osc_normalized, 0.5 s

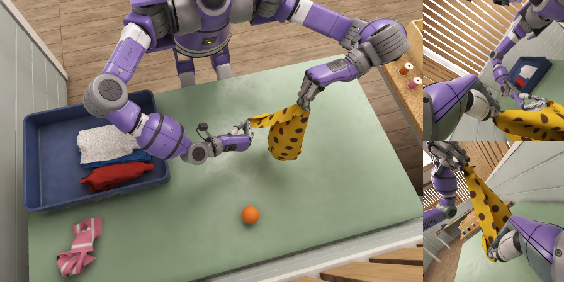R 406 35 184, -72 57 -40, 62 78 0, 0, tips 13 43 124, 17 51 126, 3 47 125, -12 47 122. L 470 147 392, 32 -39 -87, 15 92 -36, 0, tips 14 -44 124, 23 -51 126, 3 -48 126, -12 -47 121. Base. Camera 766 -184 1040, -36 10 -93, 25 97 1

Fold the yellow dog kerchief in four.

[-0.038, -0.058, 0.028, -0.066, -0.089, 0.066, 1.00, 0.000, 0.000, 0.000, 0.000, 0.000, 0.000, 0.000, 0.000, 0.000, 0.000, 0.000, 0.000, 0.000, 0.000, 0.000, 0.000, 0.000, 0.000, 1.00, 0.000, 0.000, 0.000, 0.000, 0.000, 0.000, 0.000, 0.000, 0.000, 0.000, 0.000, 0.000, 0.000, 0.000, 0.000]
